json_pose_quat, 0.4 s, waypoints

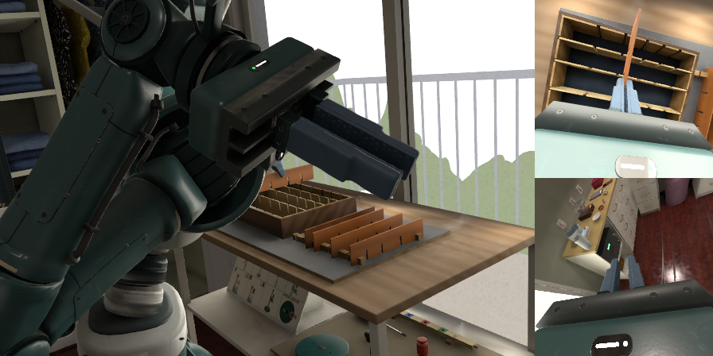R 124 -575 404, 59 -65 -48, -81 -53 -26, 15. L 402 586 142, 46 13 -88, 27 -96 0, 2. Base. Camera -31 -857 479, 25 94 -23, 95 -28 -11
{"right": {"position": [0.124, -0.575, 0.404], "rotation": [0.134, 0.723, -0.466, 0.492], "gripper": 0.015}, "left": {"position": [0.402, 0.586, 0.142], "rotation": [0.033, -0.960, -0.135, -0.244], "gripper": 0.002}, "base": [0.000, 0.000, 0.000]}

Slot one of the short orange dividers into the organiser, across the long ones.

{"left": {"position": [0.383, 0.659, 0.123], "rotation": [0.035, -0.962, -0.127, -0.239], "gripper": 0.000}}
